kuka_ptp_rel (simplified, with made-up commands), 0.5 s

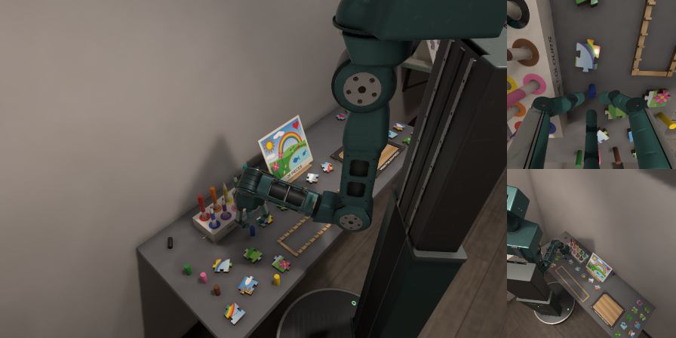R joints 13 -10 113 -33 -80 -125, 339 -122 74, 0 -1 -100, -36 93 -1, 26, tips 0 -21 152, 19 11 153, -18 11 152. Torso joints 786. Base. Camera 204 564 873, 12 -76 -64, -99 -11 -7

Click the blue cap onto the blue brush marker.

PTP_REL {A1 -0.18, A2 0.12, A3 -1.98, A4 -0.21, A5 1.36, A6 0.64}
GRIP(26.3)
